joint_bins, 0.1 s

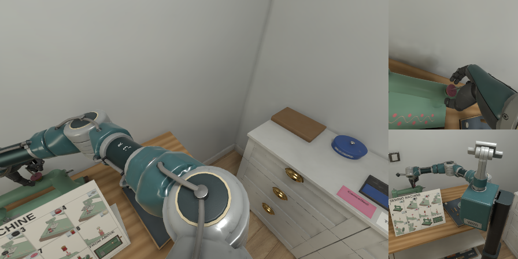R joints 79 31 -90 56 47 -84 92, 704 -304 221, -6 -4 -100, 47 -88 1, 45, tips 15 16 125, 24 77 125, 6 77 125, -10 40 66, -22 39 59. Torso joints 789. Base. Head -80 43. Camera 69 -86 755, 12 -72 -68, -99 -17 0

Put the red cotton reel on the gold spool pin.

130 129 129 131 128 126 128 121 128 128 128 128 128 128 128 128 128 128 128 128 128 128 128 128 128 128 128 128 128
